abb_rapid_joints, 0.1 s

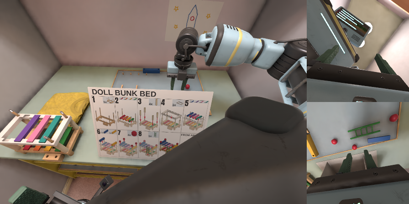R joints 105 64 -83 108 -90 91 78, 463 -342 159, -2 3 -100, -56 -83 -1, 37. L joints 1 6 -28 126 164 -72 26, 225 92 306, 0 -20 98, 77 63 13, 110. Torso joints 442. Base. Head -30 50. Camera 160 -39 550, 56 -32 -76, -50 -87 0
T_ROB_R: MoveAbsJ [105.4,64.0,-82.9,107.7,-90.5,91.3,77.6], vmax, fine, tool0;
T_ROB_R: g_MoveTo 37.1;
T_ROB_L: MoveAbsJ [0.6,5.9,-27.6,125.7,163.9,-71.8,26.4], vmax, fine, tool0;
T_ROB_L: g_MoveTo 110.0;
Set_torso [442.0];
Set_base [0.0,0.0,0.0];
Set_head [-30.1,49.9];

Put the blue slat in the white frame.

T_ROB_R: MoveAbsJ [103.6,66.3,-82.8,109.8,-92.0,89.8,59.3], vmax, fine, tool0;
Set_base [0.1,0.2,0.0];
